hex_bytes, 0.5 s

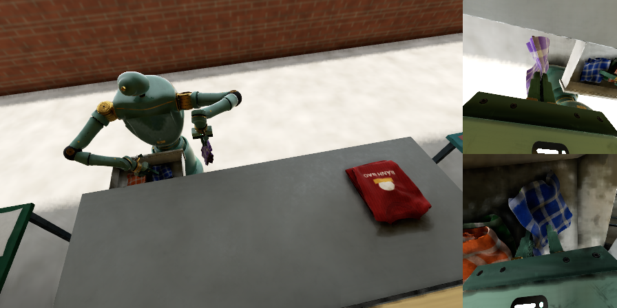R -566 1256 837, 61 79 10, 77 -62 13, 26. L -197 985 862, 0 100 0, -99 0 -14, 3. Base. Camera 1955, -3 78 62, 100 4 0

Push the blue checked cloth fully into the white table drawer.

8007D6608A207F97FBC29800800800800800800FF4800800800
